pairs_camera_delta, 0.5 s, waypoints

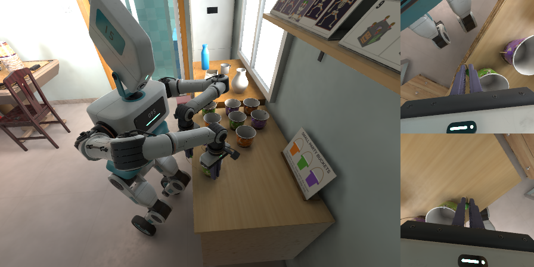R 67 190 810, 3 75 67, -73 47 -50, 10. L -56 106 910, 3 74 67, 73 -47 49, 10. Base. Camera 799, -4 -74 -67

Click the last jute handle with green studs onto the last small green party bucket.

R: position x=+41 y=-14 z=+45 grip=-10 | L: position x=+46 y=-9 z=+40 rotation rx=+0.0 ry=-0.4 rz=-0.3 grip=-10
